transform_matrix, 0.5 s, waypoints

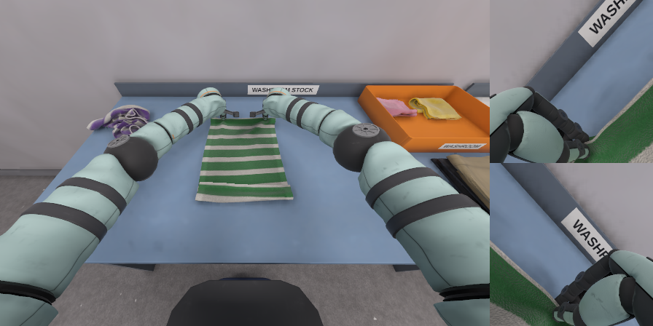R 789 -89 830, 21 0 -98, 98 1 21, 0, tips 13 32 105, 18 42 105, 3 44 107. L 787 93 830, 21 0 -98, -98 0 -21, 0, tips 12 -32 105, 18 -42 106, 3 -40 105. Base. Head 0 40. Camera 192 0 1279, 60 0 -80, 0 -100 0
right matrix: -0.009 0.977 0.214 0.789 1.000 0.009 0.003 -0.089 0.001 0.214 -0.977 0.830; gripper: 0.000; thumb: 0.013 0.032 0.105; index: 0.018 0.042 0.105; middle: 0.003 0.044 0.107
left matrix: 0.002 -0.977 0.215 0.787 -1.000 -0.003 -0.001 0.093 0.002 -0.215 -0.977 0.830; gripper: 0.000; thumb: 0.012 -0.032 0.105; index: 0.018 -0.042 0.106; middle: 0.003 -0.040 0.105
base: 0.000 0.000 0.000
head: 0.000 0.700

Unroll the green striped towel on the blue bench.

right matrix: -0.008 0.975 0.223 0.794 1.000 0.008 0.002 -0.089 0.000 0.223 -0.975 0.820; thumb: 0.019 0.070 0.080; index: 0.014 0.017 0.090; middle: 0.004 0.028 0.097
left matrix: 0.006 -0.974 0.226 0.792 -1.000 -0.006 0.002 0.093 0.000 -0.226 -0.974 0.821; thumb: 0.019 -0.072 0.080; index: 0.015 -0.015 0.089; middle: 0.005 -0.027 0.096
